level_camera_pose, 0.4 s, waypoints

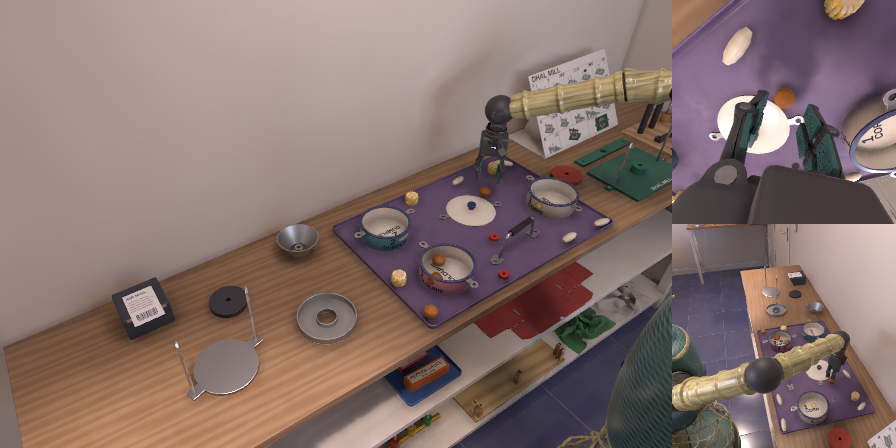R 466 997 1412, 1 100 -1, 98 -1 -21, 50. Base. Camera 1087, -2 65 76, 100 3 0
R617749603501600499598499479050 B500500500

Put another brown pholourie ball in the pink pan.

R618749606501600500595499468050
